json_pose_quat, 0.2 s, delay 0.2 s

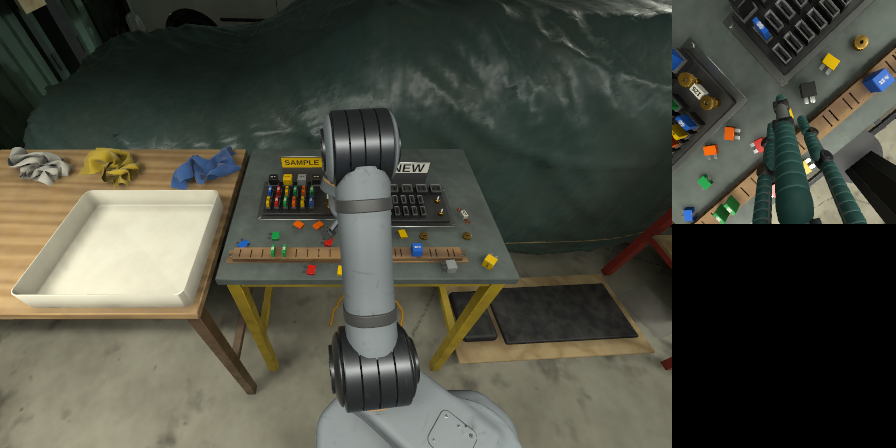R 616 103 69, 39 -18 -90, -3 -98 18, 44. Base. Head 0 49. Camera 18 169 755, 66 0 -75, 0 -100 0
{"arm": {"position": [0.616, 0.103, 0.069], "rotation": [0.092, 0.975, 0.002, 0.202], "gripper": 0.044}, "base": [0.000, 0.000, 0.000], "head": [0.001, 0.851]}

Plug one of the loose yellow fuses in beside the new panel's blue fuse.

{"arm": {"position": [0.607, 0.109, 0.049], "rotation": [0.115, 0.971, 0.046, 0.207]}}
